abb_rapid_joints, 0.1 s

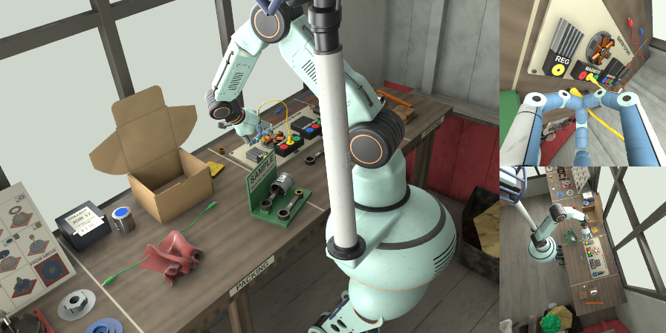R joints -12 32 110 -51 57 142, 445 -63 140, -1 -65 -76, -1 -76 65, 3, tips 0 -9 130, 9 3 132, -10 3 132. Torso joints 300. Base. Camera -510 840 947, 62 -53 -58, -70 -70 -11
MoveAbsJ [-12.4,31.5,110.1,-51.3,56.9,142.0], vmax, fine, tool0;
g_MoveTo 2.5;
Set_thumb [0.0,-8.8,130.0];
Set_index [8.5,2.7,132.1];
Set_middle [-9.5,3.3,131.9];
Set_torso [300.0];
Set_base [0.0,0.0,0.0];

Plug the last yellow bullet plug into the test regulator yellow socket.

MoveAbsJ [-13.5,36.0,110.3,-56.2,57.0,148.7], vmax, fine, tool0;
g_MoveTo 0.0;
Set_thumb [0.0,-8.2,129.6];
Set_index [2.4,1.3,127.8];
Set_middle [-3.5,2.2,127.6];
Set_base [0.1,0.0,0.0];
